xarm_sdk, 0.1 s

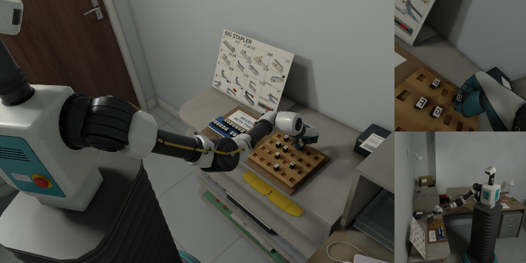R 499 -592 42, 0 0 -100, 81 -58 0, 7, tips 15 31 124, 15 62 126, 7 43 74, -10 40 66, -22 40 59. Base. Camera -411 -565 965, 68 30 -67, 26 -95 -15
arm.set_servo_cartesian([498.6, -592.1, 42.4, -179.9, 0.1, 54.4])
arm.set_gripper_position(60)
arm.move_thumb(15.2, 31.0, 124.4)
arm.move_index(15.3, 62.1, 125.6)
arm.move_middle(6.7, 43.5, 74.3)
arm.move_ring(-9.8, 39.9, 65.9)
arm.move_little(-21.8, 39.6, 59.3)
base.move(0.0, 0.0, 0.0)

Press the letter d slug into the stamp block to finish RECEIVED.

arm.set_servo_cartesian([498.9, -592.0, 42.2, -179.8, 0.1, 54.4])
arm.set_gripper_position(11)
arm.move_thumb(15.2, 35.0, 124.4)
arm.move_index(16.3, 57.1, 125.6)
arm.move_middle(6.7, 43.5, 74.4)
arm.move_ring(-10.0, 40.8, 65.7)
arm.move_little(-21.8, 39.8, 58.8)
base.move(-0.1, 0.0, 0.0)
